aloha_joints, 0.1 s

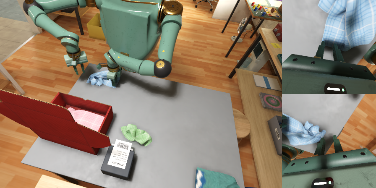R joints 93 46 -102 122 106 -95 59, 399 -181 114, 1 -1 -100, 74 -68 1, 27. L joints 75 14 -102 111 92 -99 49, 325 5 23, 1 -1 -100, -99 -12 -1, 26. Torso joints 307. Base. Camera 920 361 784, -59 -17 -79, -35 93 6
[1.301, 0.244, -1.780, 1.937, 1.602, -1.732, 0.848, 0.24, 1.624, 0.809, -1.776, 2.135, 1.850, -1.652, 1.027, 0.24, 0.307, 0.000, 0.000, 0.000]

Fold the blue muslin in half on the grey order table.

[1.289, 0.244, -1.783, 1.926, 1.587, -1.724, 0.838, 0.24, 1.624, 0.809, -1.776, 2.135, 1.849, -1.652, 1.027, 0.24, 0.307, 0.000, 0.000, 0.000]
